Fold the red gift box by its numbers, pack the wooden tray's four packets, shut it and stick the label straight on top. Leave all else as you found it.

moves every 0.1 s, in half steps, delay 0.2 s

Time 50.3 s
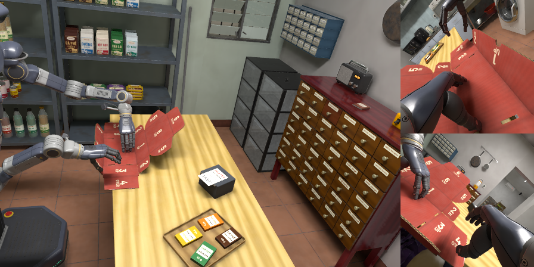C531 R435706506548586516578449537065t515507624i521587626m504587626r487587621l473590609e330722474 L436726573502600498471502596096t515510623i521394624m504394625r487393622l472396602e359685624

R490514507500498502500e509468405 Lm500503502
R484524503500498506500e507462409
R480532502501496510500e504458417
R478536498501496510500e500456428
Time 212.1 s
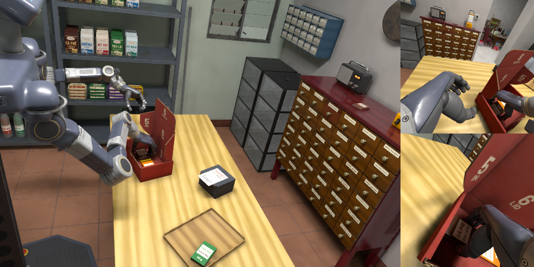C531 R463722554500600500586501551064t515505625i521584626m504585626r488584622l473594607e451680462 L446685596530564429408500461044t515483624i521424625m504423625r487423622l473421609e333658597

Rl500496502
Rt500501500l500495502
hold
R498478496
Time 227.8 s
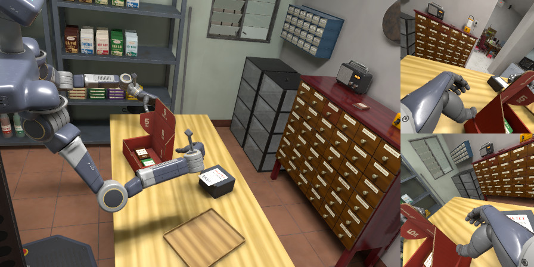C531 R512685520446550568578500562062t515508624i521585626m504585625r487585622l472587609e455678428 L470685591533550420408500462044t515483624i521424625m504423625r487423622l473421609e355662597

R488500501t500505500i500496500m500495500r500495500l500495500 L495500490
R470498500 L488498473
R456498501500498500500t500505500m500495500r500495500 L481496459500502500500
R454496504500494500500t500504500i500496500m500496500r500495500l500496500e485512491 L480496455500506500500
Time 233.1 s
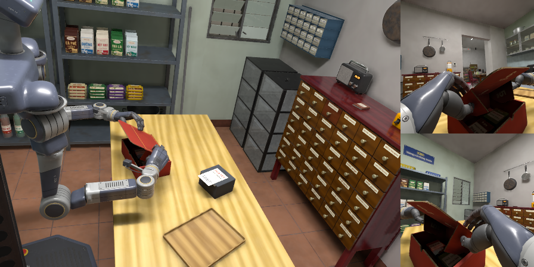C531 R478696518476549584550433554021t513528624i521564625m504564625r487561622l472561609e407699436 L452696561562549438429568482022t513472624i521435625m504433625r487435622l473437609e335694554

R531488435494504504500t501464499i500534499m500532501r500538500l499536495 Lt502504500i500496500r500496500l500492500
R527476440487508509500i500527497m500530498r501532499l501530492 Lm500498500
R513464463479510514500t500482497i500515497m500518497r501519498l502513495e509496483 Lt502504501
R499456486473512516500i500508498r500511498l502507496
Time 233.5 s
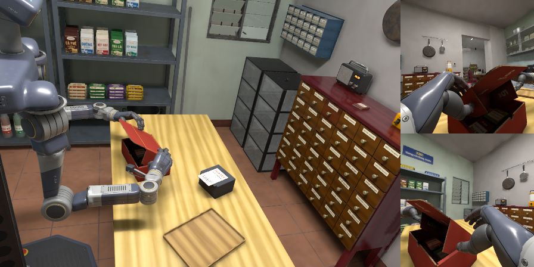C531 R482695509476550583552434555068t515506626i521589628m504588628r487584625l469587610e410699435 L452696561562549438429568482026t514473624i521432625m504431625r487432622l472431609e335694555

R492452495471514516500r500506498
R490452497471516516500
R490452497471516518500l500501500
R490454495471514518500l500499501 Li500501501m500501501
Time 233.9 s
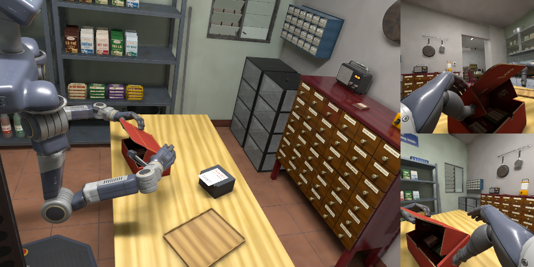C531 R484688504476560576562449560096t515488623i521605624m504606625r487605623l472602603e412698432 L452696561562549438428567482031t514476625i521430625m504430625r487430622l473428609e335694555

R489454493471514518500l499500500
R488454495471514516500l500501500 Lt502500500
R482458505469514512500
R475462518468512506500
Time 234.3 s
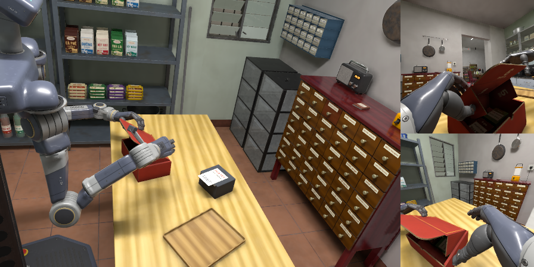C531 R481677502476575562576475560096t515488623i521606624m504606625r488607622l472603603e422695426 L452696561562549438428567482031t515477625i521430626m504430626r487430622l473428609e335694555

R467470539470508496500 Lt502499500i500501499m500501499
R458478557469504486500e596448517 Lm500502499
R455484568470502480500e595442537
R455488570470500478500
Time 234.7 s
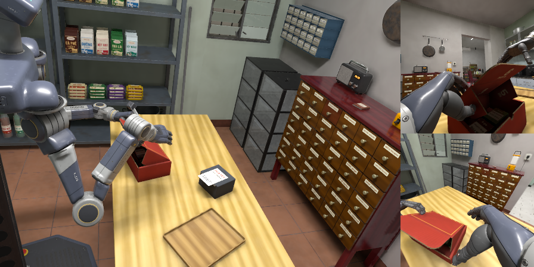C531 R477670506477587544582492557096t515488623i521606624m504606625r488607622l472604602e441687423 L452696561562549438428567482031t515477625i521431626m504430626r487430622l473428609e335694555

R455494572470498478500 Lt501499500
R458502575470498480500
R464518577473496486500 Lt501498499
R472532572477494492500e520462583
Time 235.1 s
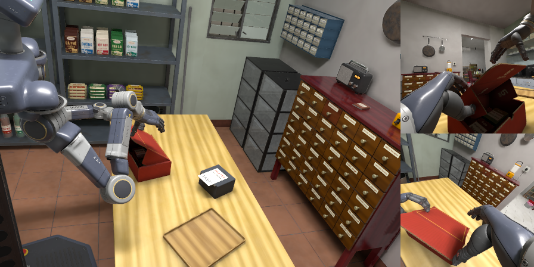C531 R468668520492597523580492559096t515488623i521606624m504606625r488607622l472604602e461673436 L452696561561549438428567482031t515476625i521431625m504430625r487430622l473428609e335694555

R475542560482496495500
R477544544486496497500
R477542520492496501500 Lt501499500r500503500l500502500
R478536500496498500500t501500500 L496498502t501494500i500502500r500506500l500505500
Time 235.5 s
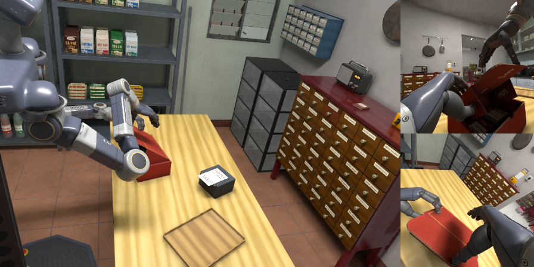C531 R462674536500600504578497562096t515488623i521606624m504606625r488607622l472604602e466664455 L452696561561549438428567482031t515476624i521431625m504430625r487430622l473428609e335694555

R485522493t502500500 L484494525t501492499i500502500m500501500
R496508494 L470492552502500500500t500498500i500499500m500499500r500498500l500498500
Rt502500500 L475492564512504501500t500501500e494478553
R498500498t502499500 L489492561522508500500e502468574
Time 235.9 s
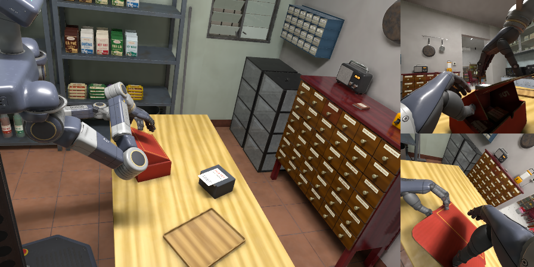C531 R458682538500600499577501564096t514488623i521606624m504606625r488607622l472604602e464666457 L451696563561549438428567482027t515475624i521433625m504432625r487435622l473432609e335694555

R496506498 L504490546528512500500
R494514494 L516490531532514500500
R491516493 L524488520534514499500
R491516493 L525488516534512501500
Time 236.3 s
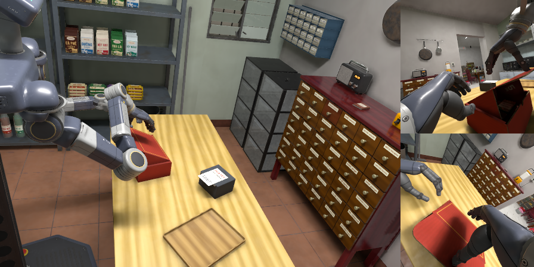C531 R457683538500600499577500564096t515488623i521606624m504606625r488607622l472604602e464667456 L448695576558557442428569496029t515475624i521431625m504431625r487431622l473429609e335688568

R491516493 L523490516534512501500
R492516495 L523490518534514499500
R492516495e497506490 L523488518534514499500e530458548
R492516495e499504490 L525490516534514501500
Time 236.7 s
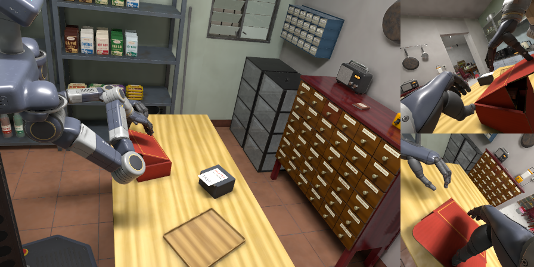C531 R456686537500600500577500564096t516488623i521606624m504606625r488607622l472604602e463670455 L453693581552572453428566521029t515475624i521431625m504431625r487431622l473429609e340681581

R494516494t500499500 L527492512534514501500
R493516492 L529496506532514502500
R491516493 L534504497530518504500
R492516495502500498500 L539512487529522508500
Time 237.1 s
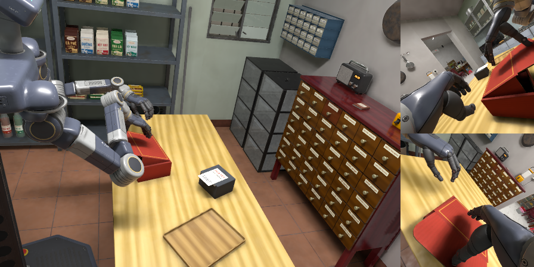C531 R455690536500600500577500564096t516488623i521606624m504606625r488607622l472604602e462671453 L459692586547582467431557545029t515475624i521431625m504431625r487431622l473429609e348672591

R494514494504500498500 L544522477525524512500
R496514494504500496500 L550530466521524514500
R496516494504500496500 L551534460521526514500e590460501
R496514494504500496500t500499499 L551534460521526514500e594460493
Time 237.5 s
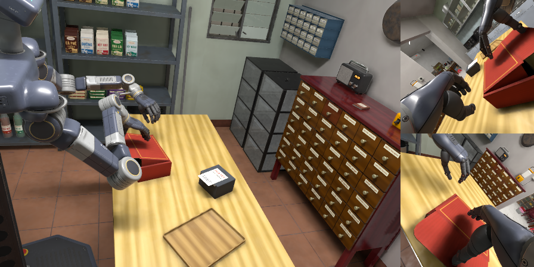C531 R453693536501600501577499563096t515488623i521606624m504606625r488607622l472604602e460673451 L468695585537590479438541566029t515475624i521431625m504431625r487431622l473428609e361664596

R494514494504500496500 L549536456519526515500e599466478
R494514494504500496500 L546540452515524513500e598472464
R494514496504500496500t499500500 L536542451509520511500
R494516496504500496500t499502500 L526540450503514510500
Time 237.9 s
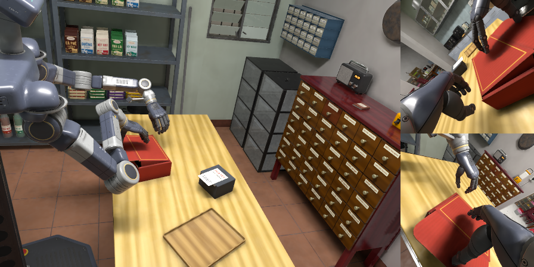C531 R452697535504600503577495563096t516488622i521606624m504606625r488607622l472604602e458676449 L479704576523596487449523583029t515475624i521431625m504431625r487431622l473428609e381656594

R496516494504500496500 L518538450501510508500
R496514496504500496500t500503501 L513536455498510506500
R496508498t500503501 L506522471
Rt500504501 L501506488
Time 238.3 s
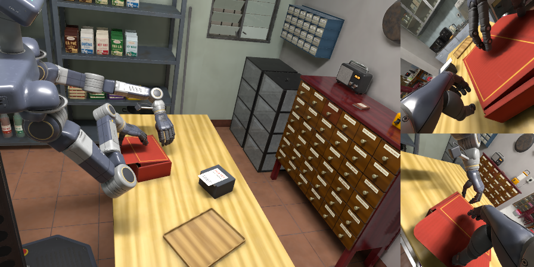C531 R452700534507600506577491563096t515488622i521606624m504606625r488607622l472604602e456678446 L485713566514598488458517589029t515475624i521431625m504431625r487431622l473428609e396654585

Rt500504501 L498500498
Rt500504501
Rt500502500
R500500498
